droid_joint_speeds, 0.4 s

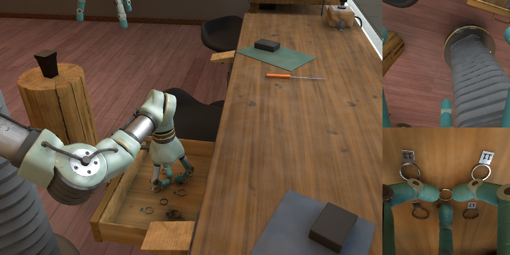R joints 44 36 -51 82 85 -110 54, 532 -295 3, 5 -6 -100, 96 26 4, 19, tips 0 -18 131, 15 8 132, -16 8 132. L joints 111 5 -93 69 -111 120 -66, 531 -19 400, 0 0 -100, 0 -100 0, 142, tips 0 82 147, 71 -41 147, -71 -41 147. Torso joints 343. Camera 190 -926 670, 45 69 -56, 83 -56 -2

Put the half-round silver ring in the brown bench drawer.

[0.25, 0.15, -0.08, 0.34, 0.48, -0.41, 0.44, 0.71, 0.000, -0.018, 0.003, 0.016, 0.011, 0.001, -0.015, 0.008, 0.002, 0.00, 0.00, 0.00, 0.00, 0.00, 0.00, 0.00, 0.00, 0.000, 0.000, 0.000, 0.000, 0.000, 0.000, 0.000, 0.000, 0.000, 0.000]
